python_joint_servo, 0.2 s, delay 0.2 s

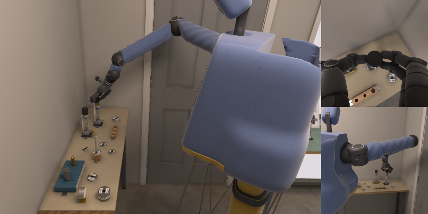R joints 99 32 -122 97 -43 -26 -125, 957 -162 190, 58 4 -81, 8 -100 0, 28, tips 0 -27 158, 15 23 160, -15 24 160. Torso joints 842. Base. Camera -164 943 913, 44 -78 -44, -86 -51 6
arm.servo_j([1.736, 0.562, -2.127, 1.688, -0.755, -0.452, -2.178])
arm.gripper.move(0.028)
arm.move_thumb(0.000, -0.027, 0.158)
arm.move_index(0.015, 0.023, 0.160)
arm.move_middle(-0.015, 0.024, 0.160)
torso.move(0.842)
base.move(0.000, 0.000, 0.000)

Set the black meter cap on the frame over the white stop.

arm.servo_j([1.735, 0.559, -2.143, 1.688, -0.735, -0.459, -2.177])
arm.gripper.move(0.014)
arm.move_thumb(0.000, -0.020, 0.156)
arm.move_index(0.015, 0.017, 0.157)
arm.move_middle(-0.015, 0.016, 0.156)
